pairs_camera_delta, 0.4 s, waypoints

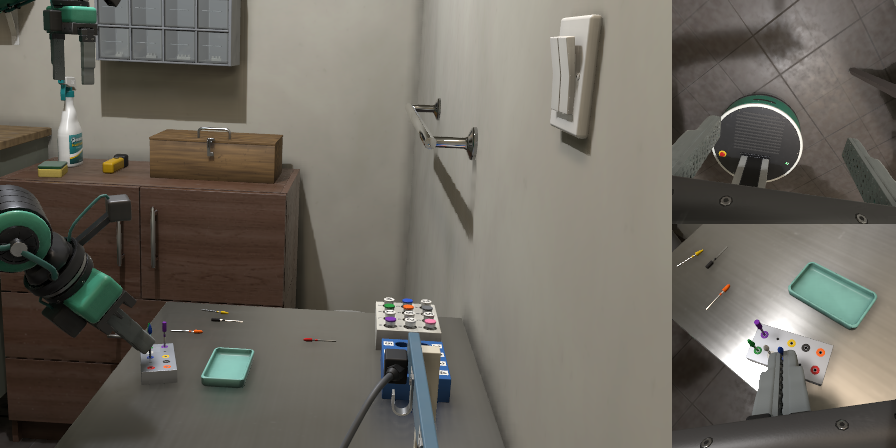R -228 135 899, 46 63 62, 68 20 -71, 1. L -478 -270 1402, -5 97 23, 68 20 -71, 110. Camera 392, 4 -97 -23

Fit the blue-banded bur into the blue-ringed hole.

R: position x=-1 y=+6 z=+1 grip=-1 | L: position x=+0 y=+0 z=+0 rotation rx=+0.0 ry=+0.0 rz=-0.1
